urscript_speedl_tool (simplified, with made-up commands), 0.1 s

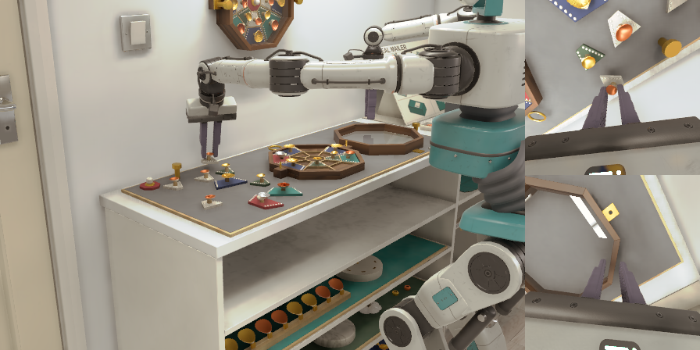R 356 476 2025, 0 100 0, -6 0 100, 27. L -152 494 1658, -10 93 34, -96 0 -27, 21. Base. Camera 550, 0 32 95, 100 1 0

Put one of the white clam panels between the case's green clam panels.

right: speedl(in_tool([0.000, 0.000, 0.000, 0.00, 0.00, 0.00]), a=5)
right: rq_move(200)
left: speedl(in_tool([0.016, -0.192, -0.095, 0.23, -0.01, 0.65]), a=5)
left: rq_move(225)
set_base([0.000, 0.000, 0.00])
